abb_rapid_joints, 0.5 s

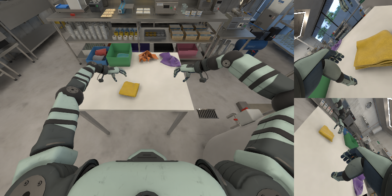R joints 105 53 76 85 42 -26 -102, 579 -208 964, 9 15 -98, 52 84 18, 50, tips 13 8 104, 18 70 105, 3 71 105, -11 71 102. L joints 85 24 52 26 -9 -62 -84, 679 204 866, 11 -29 -95, -39 87 -31, 72, tips 12 3 104, 18 -82 105, 3 -81 105, -11 -82 102. Torso joints 691. Base. Head 0 56. Camera 127 0 1412, 56 0 -83, 0 -100 0
T_ROB_R: MoveAbsJ [105.4,52.9,75.9,85.0,42.4,-26.1,-102.2], vmax, fine, tool0;
T_ROB_R: g_MoveTo 50.3;
T_ROB_R: Set_thumb [12.9,7.6,104.3];
T_ROB_R: Set_index [17.6,70.3,105.2];
T_ROB_R: Set_middle [3.1,70.6,105.2];
T_ROB_R: Set_ring [-10.6,70.9,102.3];
T_ROB_L: MoveAbsJ [85.4,23.9,52.4,26.0,-9.4,-61.8,-84.5], vmax, fine, tool0;
T_ROB_L: g_MoveTo 72.1;
T_ROB_L: Set_thumb [12.1,3.3,104.5];
T_ROB_L: Set_index [17.7,-81.6,105.5];
T_ROB_L: Set_middle [3.3,-81.3,105.0];
T_ROB_L: Set_ring [-10.8,-81.5,102.4];
Set_torso [690.9];
Set_base [0.0,0.0,0.0];
Set_head [0.0,56.0];

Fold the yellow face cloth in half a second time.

T_ROB_R: Set_thumb [12.8,7.0,104.1];
T_ROB_R: Set_index [17.1,71.2,104.7];
T_ROB_R: Set_middle [3.9,71.0,105.2];
T_ROB_R: Set_ring [-10.3,71.1,101.8];
T_ROB_L: MoveAbsJ [80.8,19.2,57.1,12.5,-5.6,-71.2,-90.5], vmax, fine, tool0;
T_ROB_L: g_MoveTo 71.9;
T_ROB_L: Set_thumb [12.2,3.3,104.5];
T_ROB_L: Set_index [17.7,-81.8,105.4];
T_ROB_L: Set_middle [3.3,-81.2,105.1];
T_ROB_L: Set_ring [-10.8,-81.7,102.4];
Set_base [0.2,0.1,0.0];
